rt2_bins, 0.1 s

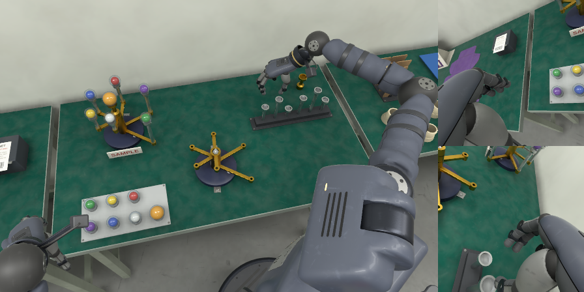R 531 -406 170, -3 4 -100, 74 68 1, 43, tips 14 18 124, 24 76 125, 7 76 125, -10 41 66, -21 39 60. L 473 382 311, 0 0 -100, -100 0 0, 96, tips 15 12 123, 21 -106 124, 4 -106 125, -13 -107 122, -28 -104 102. Base. Camera 98 242 1008, 39 -36 -85, -67 -74 1

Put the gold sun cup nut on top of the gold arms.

0 130 107 124 126 127 115 141 128 128 128 128 128 128 128 128 128 128 128 128 128 128 128 128 128 128 128 128 128 0 128 128 128 128 128 128 128 128 128 128 128 128 128 128 128 128 128 128
